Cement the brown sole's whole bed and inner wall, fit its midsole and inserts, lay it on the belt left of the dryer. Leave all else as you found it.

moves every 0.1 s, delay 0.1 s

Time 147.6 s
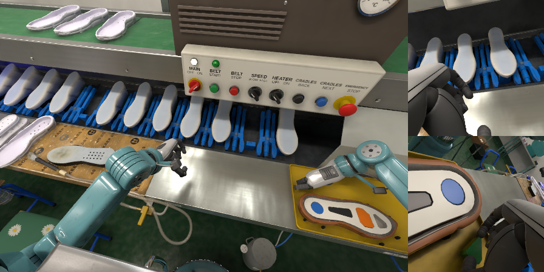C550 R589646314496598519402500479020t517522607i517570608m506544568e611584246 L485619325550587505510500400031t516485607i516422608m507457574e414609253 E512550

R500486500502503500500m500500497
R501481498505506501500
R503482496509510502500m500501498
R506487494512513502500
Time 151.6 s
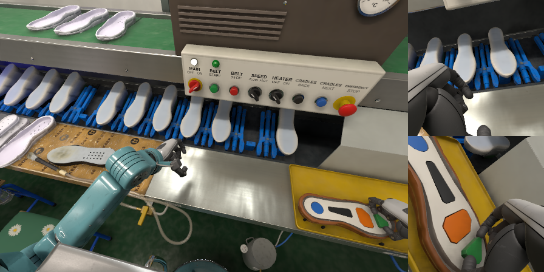C550 R632641285515599503489499599020t517522607i517570608m506545564e613582191 L485619325550587505510500400031t516485607i516422608m507457574e414609253 E512550

Rt499503498m500500499
hold
Rt499502499i500497499
Rt500500501i500499500m500500501
Rt500499500i500501500m500500501
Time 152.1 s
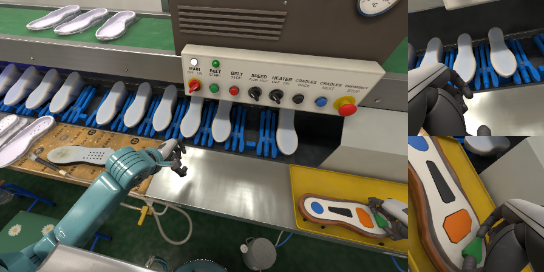C550 R632641285515599503489499599020t517523607i517570608m506545563e613582191 L485619325550587505510500400031t516485607i516422608m507457574e414609253 E512550

Rt500498500i500502500
Rt500497500i500503500
Rt500496500i500505500m500500502
Rt499495500i499506499m500499505
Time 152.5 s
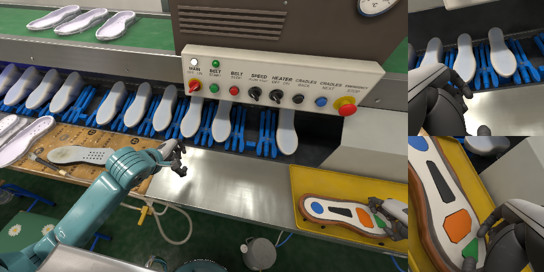C550 R632641285515599503489499599023t517521607i517572608m506545564e613582191 L485619325550587505510500400031t516485607i516422608m507457574e414609253 E512550

Rm500500506
Rm500500506
Ri500501500m500500505
R501494500m500499504
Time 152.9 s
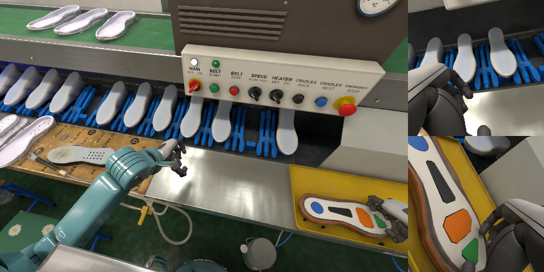C550 R632641285515599503489499599030t516516607i516578607m506544571e613582191 L485619325550587505510500400031t516485607i516422608m507457574e414609253 E512550

R504484499
R509474498
R515467497
R519463500
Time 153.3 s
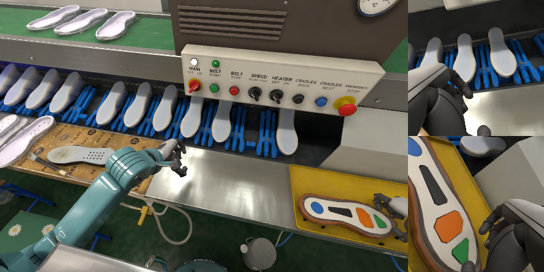C550 R634635284515599503489499599030t516516607i516578607m506543574e615579190 L485619325550587505509500400031t516485607i516422608m507457574e414609253 E512550

R520461505
R515469507
R507484504
hold
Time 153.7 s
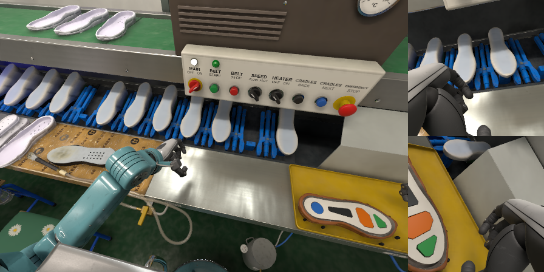C550 R642620285515599503489499599030t516516607i516578607m506543574e620572192 L485620325550587505509500400031t516485607i516422608m507457574e414609253 E512550

hold
hold
hold
Lt501501504i500497506m499500505
Lt503508512i501488514m499499521
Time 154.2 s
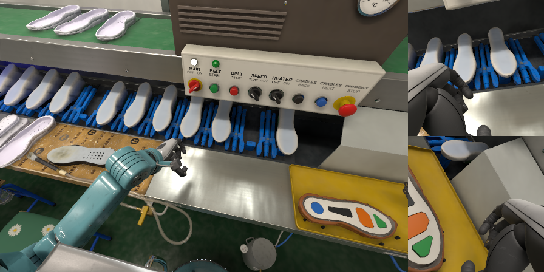C550 R642619285515599503489499599030t516516607i516578607m506543574e620572192 L485619325550587504510500400031t516485607i516422608m507457574e414609253 E512550

Lt500517516i502479516m498471544
Lt497523511i504478509m498445544
Lt499518505i505487503m499447528
Lt500511500i504494500m500462508
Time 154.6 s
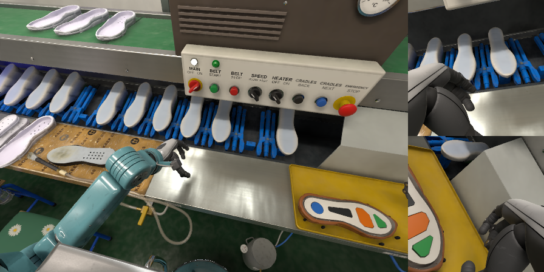C550 R642619285515599503489499599030t516516607i516578607m506543574e620572192 L485619325550587505509500400089t515507624i519396624m504411625e414609253 E512550

Lt500505499m500482500
hold
hold
hold
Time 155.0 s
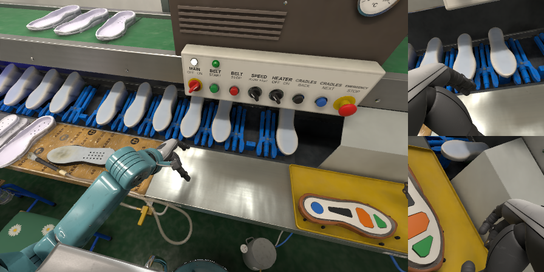C550 R642619285515599503489499599030t516516607i516578607m506543574e620572192 L485619325550587505510500400096t516512623i521395625m504393625e414609253 E512550

B500500499
B499500493
B499500482
B498500470
B498500458
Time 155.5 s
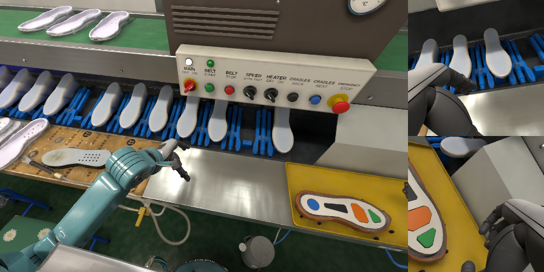C550 R642619285515599503489499599030t516516607i516578607m506543574e621572194 L485619325550587504509500400096t515512623i521395625m504393625e414609252 E512550

B497500448
B497500440
B496500434
B496501429
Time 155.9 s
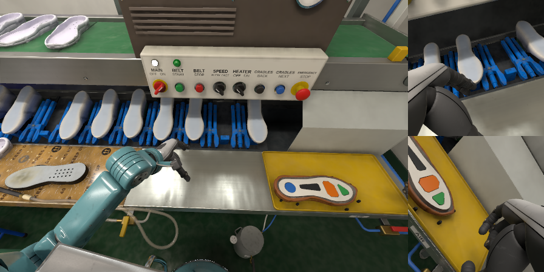C550 R642619285515599503489499599030t516516607i516578607m506543574e620572192 L485620325550587504510500400096t515512623i521395625m504393625e414609253 E512550

B496501425
R500500500 B496501424
B496500426
B496500430
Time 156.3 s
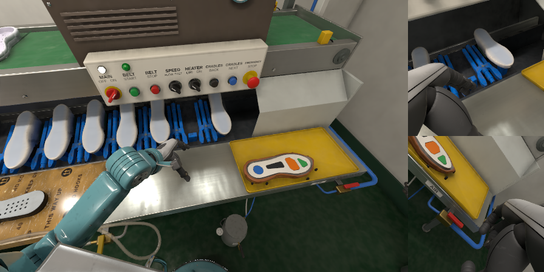C550 R642619285515599503489499599030t516516607i516578607m506543574e620572192 L485620325550587504510500400096t515512623i521395625m504393625e414609253 E512550

B497500435
B497501441
B497501450
B498500460
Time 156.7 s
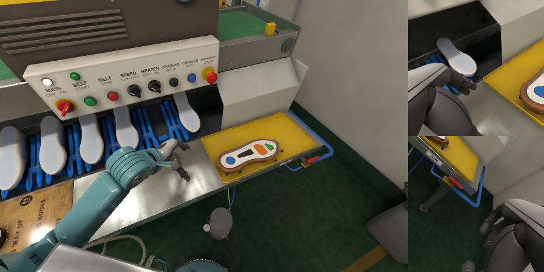C550 R642619285515599503489499599030t516516607i516578607m506543574e621572194 L485620325550587504510500400096t515512623i521395625m504393625e413609251 E512550

B499500472
B499500483
hold
hold
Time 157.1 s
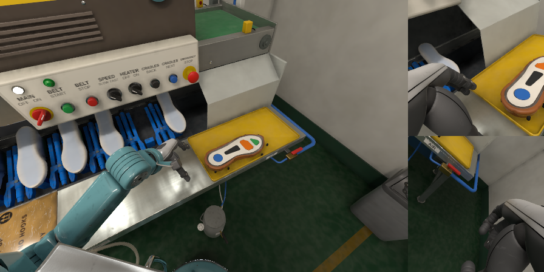C550 R642619285515599503489499599030t516516607i516578607m506543574e620572192 L485620325550587504510500400096t515512623i521395625m504393625e414609253 E512550

hold
hold
hold
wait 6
E514500
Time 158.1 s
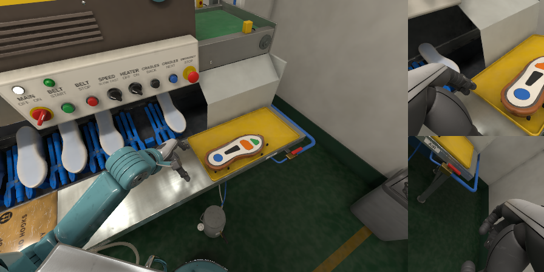C550 R642619285515599503489499599030t516516607i516578607m506543574e620572192 L485619325550587505510500400096t515512623i521395625m504393625e414609253 E512550

E540500
E569500
E584500
E578500
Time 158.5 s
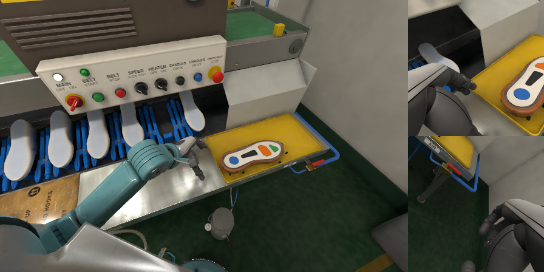C550 R650619258515599500508499600030t516516607i516578607m506543574e611572170 L503619326550587495491500400096t515512623i521395625m504393625e419609268 E523550

E552500
hold
hold
hold
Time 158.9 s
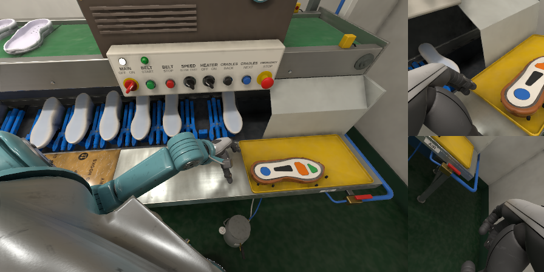C550 R652619223515599496530499595030t516516607i516578607m506543574e594572146 L524619322547587484468500405096t515512623i521395625m504393625e430609285 E536550

hold
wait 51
L519505503500493500500t500499501i500499500m500501500
L537511505500487500500
L547512505500484500500e554509494
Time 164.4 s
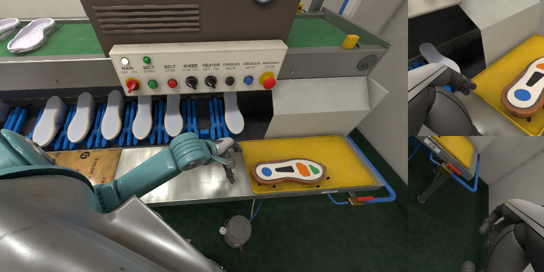C550 R652619223515599496531499595030t516516607i516578607m506543574e594572146 L530621323548587487474500403096t515512623i521395624m504394625e440611283 E536550

L547512504500484500500e547501508
L546512505501484500500e544495518
L546512505501484500500e544490522
L547510505500487500500e544486524
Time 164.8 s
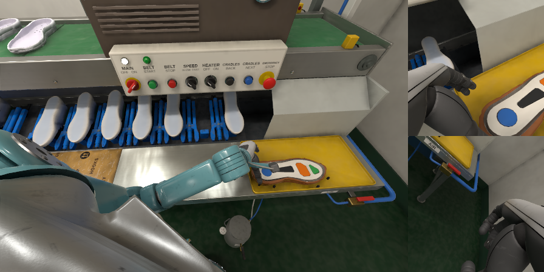C550 R652619223515599496531499595030t516516607i516578607m506543574e594572146 L549626325550587499497500400096t515511623i521394624m504394625e459610289 E536550

L547508505500490500500e545484519
L547507505e544485508
L544505504e539484505
L528503502500500499500e524488505
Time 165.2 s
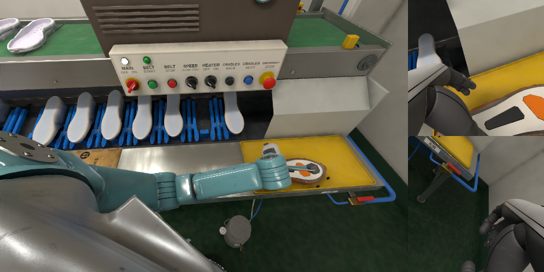C550 R652619223515599496531499595030t516516607i516578607m506543574e594572146 L569630328549587505509500400096t515511623i521394624m504394625e478603294 E536550

hold
hold
hold
hold
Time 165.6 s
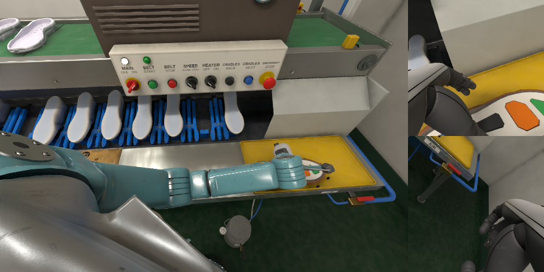C550 R652619223515599496531499595030t516516607i516578607m506543574e594572146 L574630328550587505510500400096t515511623i521394624m504394625e480602294 E536550

L500511500
L501522500
L501526499
L500522500e499500502
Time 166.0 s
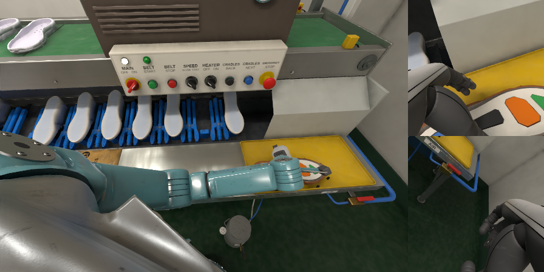C550 R652619223515599496531499595030t516516607i516578607m506543574e594572146 L574636328550587505509500400096t515511623i521394624m504394625e480603293 E536550

L500513500e499498505
L500505501
hold
Lt500496501i500506501m500503500
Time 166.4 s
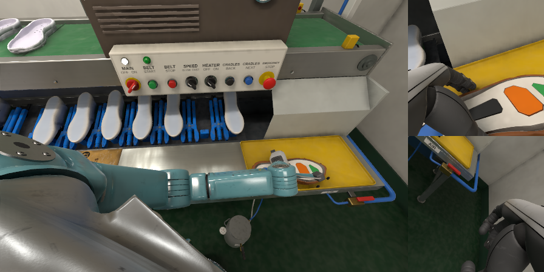C550 R652619223515599496531499595030t516516607i516578607m506543574e594572146 L574641328550586505509500400096t515511623i521394624m504394625e479602294 E536550

Lt500491501i500512501m500509500
Lt500487501i500514501m500512500
Lt500496501i500512500m500512500
Lt500500501i500499500m500512500
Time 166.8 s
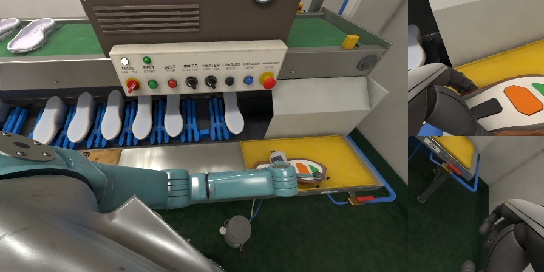C550 R652619223515599496531499595030t516516607i516578607m506543574e594572146 L574641328550586505509500400090t515508623i521404625m504402625e479602294 E536550

Lt500485505i499510501m500503500
L500500499t500467504i499519501m500506500
Lt501454500i499528499m500511499
Lt501457500m500513499
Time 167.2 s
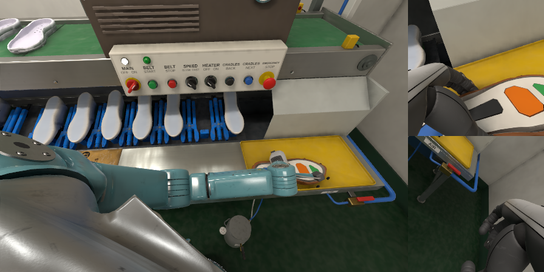C550 R652619223515599496531499595030t516516607i516578607m506543574e594572146 L574641328550586505509500400084t516505625i521406625m504406625e479602294 E536550

Lt501459499i500530499m500515499
hold
Lt500460498
hold
hold
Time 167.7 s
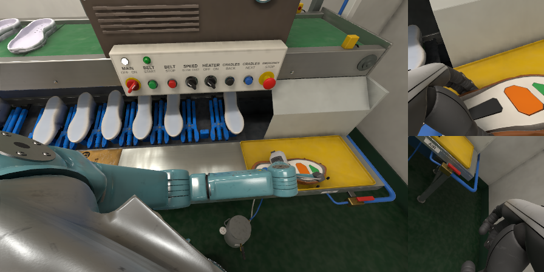C550 R652619223515599496531499595030t516516607i516578607m506543574e594572146 L574641328550587505510500400080t516501626i521406625m504406625e479602294 E536550

hold
Le501504491
Le502506485
L499493501t499462499i499531498
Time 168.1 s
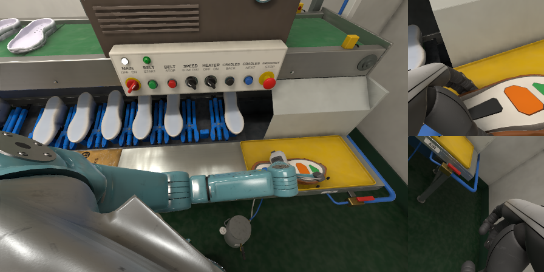C550 R652619223515599496531499595030t516516607i516578607m506543574e594572146 L574641328550587505510500400080t516501626i521406625m504406625e479603293 E536550

L499479501e499497508
L492471502e493496518
L479475502e481501516
L465484503e469507511
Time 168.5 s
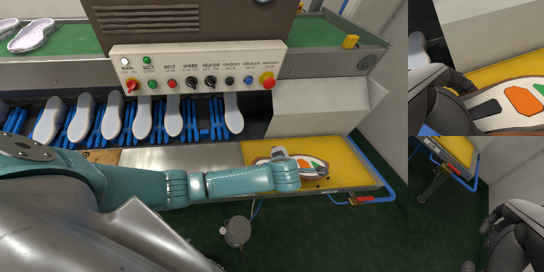C550 R652619223515599496531499595030t516516607i516578607m506543574e594572146 L570632328550587505510500400080t514501625i521406625m504406625e476603295 E536550

L453491505
L447496506
L445497506
L444497507
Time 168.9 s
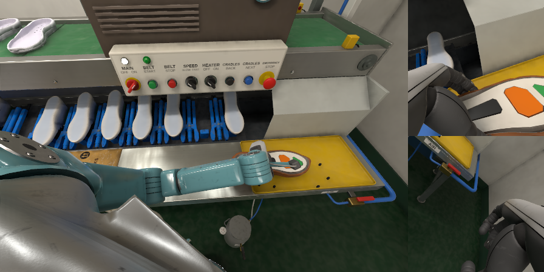C550 R652619223515599496531499595030t516516607i516578607m506543574e594572146 L549629331550586505509500400080t514501625i521406625m504406625e456607297 E536550

L444498507
L445498507t503462499
L445498506
L445497506
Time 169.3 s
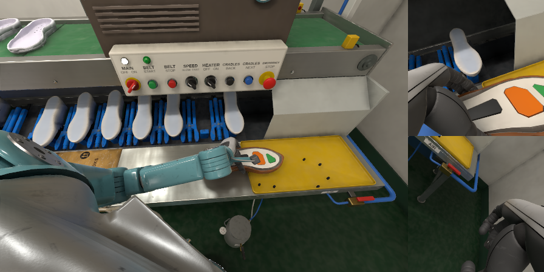C550 R652619223515599496531499595030t516516607i516578607m506543574e594572146 L526628334550586505509500400080t514501625i521406625m504406625e433605297 E536550

L445497507
L445498507e442471501
L445498507e442462502
L445497506e444454501
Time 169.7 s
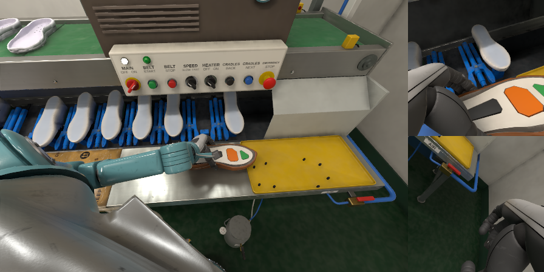C550 R652619223515599496531499595030t516516607i516578607m506543574e594572146 L505627336550586505509500400080t514501625i521406625m504406625e414597297 E536550

L445497506e447446500
L448498506e454441501
L454497506
L459498504t503463499e474451497
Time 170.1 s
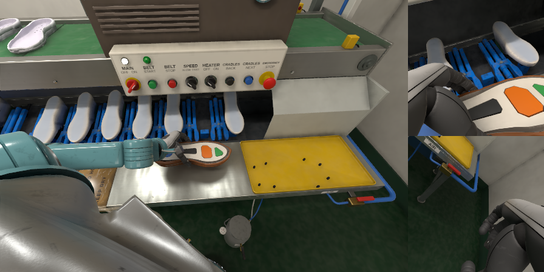C550 R652619223515599496531499595030t516516607i516578607m506543574e594572146 L481626339550586505509500400080t514501625i521406625m504406625e389569298 E536550

L460498504e478467480
L457498504500500501500e479483459
L453497505e480490447
L450495504e485490446
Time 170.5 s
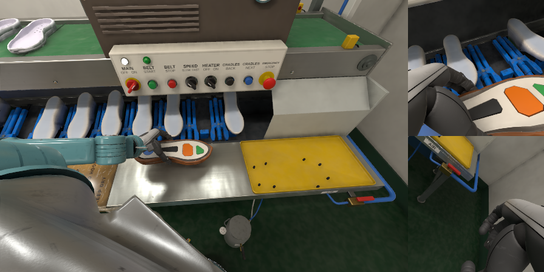C550 R652619223515599496531499595030t516516607i516578607m506543574e594572146 L463625341550586504508499400080t515501625i521406625m504406625e380560284 E536550

L449491502e490487449
L450488498e495492445
L453485495e502504439
L456481491501498500500e509510438
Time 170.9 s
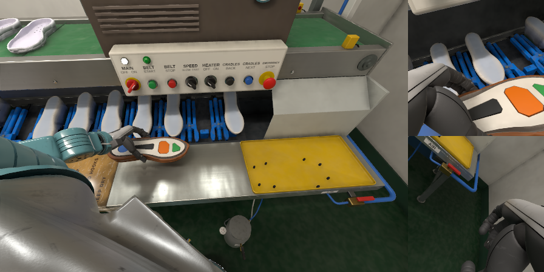C550 R652619223515599496531499595030t516516607i516578607m506543574e594572146 L442621341550587504509500400080t515501625i521406625m504406625e377556260 E536550

L460478487500497500500e513509445
L463475482500497500500e516506447
L465472479500496500500e519505450
L468468476500496500500e521503454
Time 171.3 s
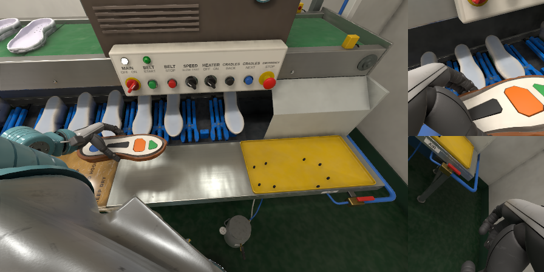C550 R652619223515599496531499595030t516516607i516578607m506543574e594571146 L426610334550587508515500401080t515501625i521406625m504406625e383559238 E536550

L470465474500496500500e523503461
L471463475500496500500e524508467
L472462479499496500500e521516478
L472462484499496500500t503464499i500531498e515519490
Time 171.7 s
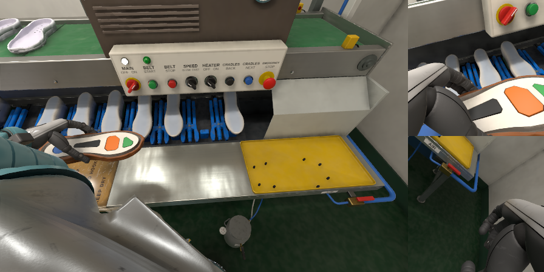C550 R652619223515599496531499595030t516516607i516578607m506543574e594571146 L414597325549587511520501402080t515502625i521406625m504406625e391561225 E536550

L472462489500496500500e508519502
L472461494500496500500e499517514
L472460499499496499500e491517524
L471460505499496499500e484512534
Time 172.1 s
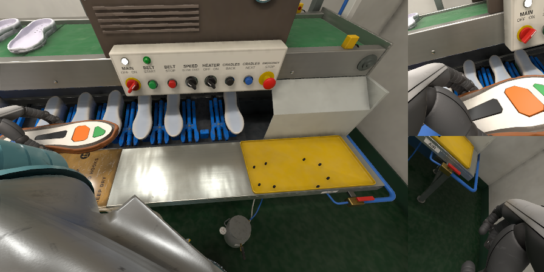C550 R652619223515599496531499595030t516516607i516578607m506543574e594571146 L401579321548587513527500404080t515502625i521406625m504407625e394570227 E536550

L471459511500496500500e480508541
L472458516500496500500e477500544
L472458520500496500500e475485540
L473460524499496500500e476479541
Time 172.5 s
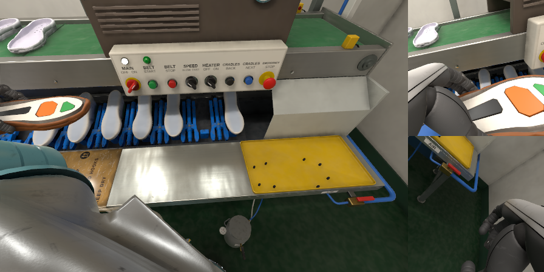C550 R652619223515599496531499595030t516516607i516578607m506543574e594571146 L389562326547587516532500405080t515502625i521406625m504407625e385569244 E536550

L476463527499496500500e480479540
L479467530500495500500e483475537
L482472533500495500500e487476533
L485477536500493500500e491482538
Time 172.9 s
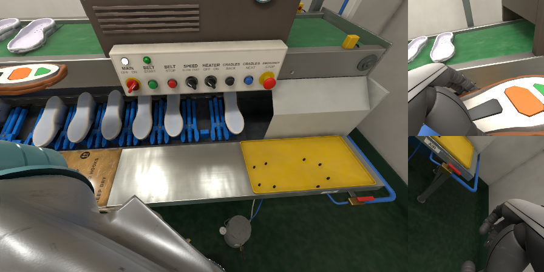C550 R652619222515599496531499595030t516516607i516578607m506543574e594571146 L380549337547587518537500407080t515502625i521406625m504407625e379562256 E536550

L488481539501490501500e496490541
L492486542501487501500e499493539
L496490544500485500500e501492537
L499496547500484500500e504495538
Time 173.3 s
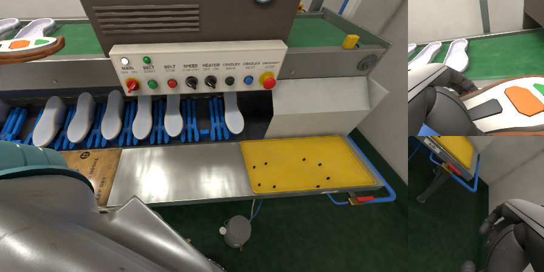C550 R652619223515599496531499595030t516516607i516578607m506543574e594571146 L376542356543587526553499415080t515502625i521406625m504407625e377555276 E536550

L502500551501484500500e505493536
L504503553501484501500t502464500m499514500e507493536
L505505554500484501500
L506506555501485501500
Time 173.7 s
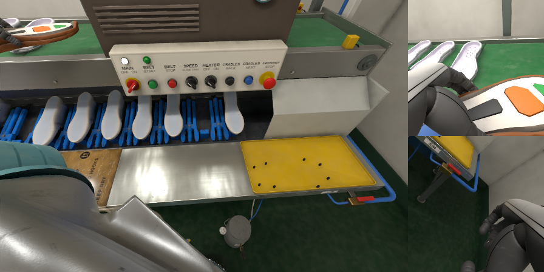C550 R652619222515599496531499595030t516516607i516578607m506543574e594571146 L377542378536587534570499429080t515502625i521407625m504407626e379551291 E536550

L507506555501485501500e511483534
L507506555501484500500e514481536
L507505556501484500500
L506506556501484501500
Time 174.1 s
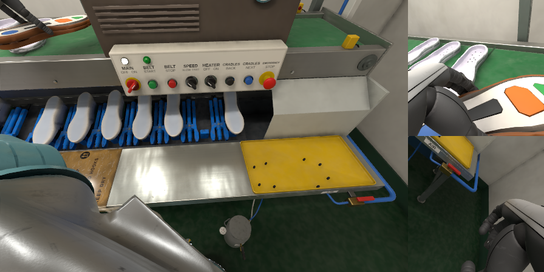C550 R652619223515599496531499595030t516516607i516578607m506543574e594571146 L379545401528587541584499446080t515502625i521407625m503407626e385543305 E536550

L506507554501485501500
L506509549501486501500
L505512540501488501500
L503519523501492501500
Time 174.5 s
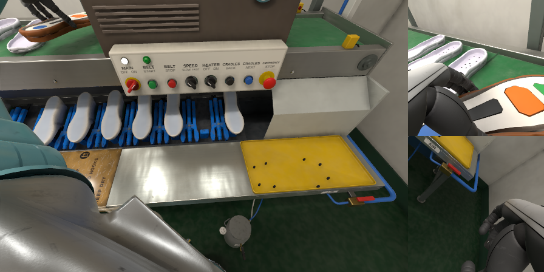C550 R652619222515599496531499595030t516516607i516578607m506543574e594571146 L381549419520587545592499461080t515502625i521407625m503407626e394534317 E536550

L500521509
L499514502
hold
hold
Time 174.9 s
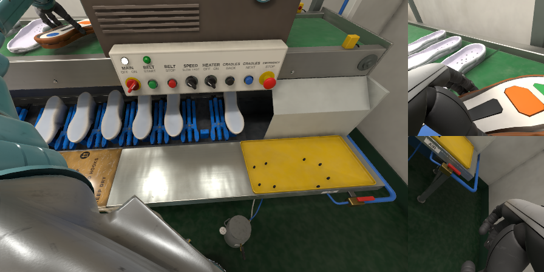C550 R652619223515599496531499595030t516516607i516578607m506543574e594571146 L381556424517587547594500466080t515502625i521407625m503407626e398533321 E536550

hold
L499507500500499501500
L499515501499498502500e501500500
L500516501e501500499
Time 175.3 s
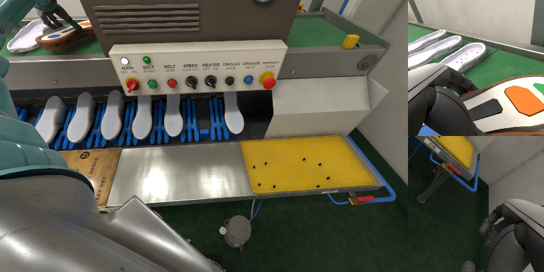C550 R652619223515599496531499595030t516516607i516578607m506543574e594571146 L381558424516587547594501467080t515502625i521407625m503407626e398533321 E536550

L500511500e500501499
L500506499e499502499
Le500501499
L500501500500500500500
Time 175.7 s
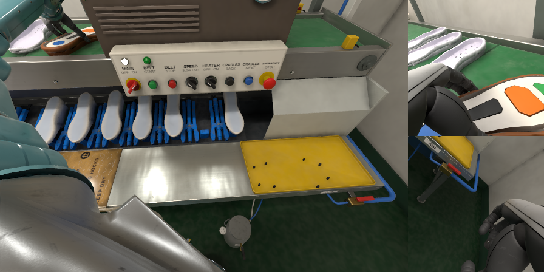C550 R652620223515599496531499595030t516516607i516578607m506543574e594571146 L381562424514587546595502468081t515502625i521407625m503407626e398534321 E536550

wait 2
Lt500482502i500516501m500507500
Lt499500500i499500500m500501500
Lt500501500i500499500m500499500
Lt500501500i500498500m500498500
Lt500501500i500498500m500498500
Li500498500m500497500
Lt500504499i500491499m500489500
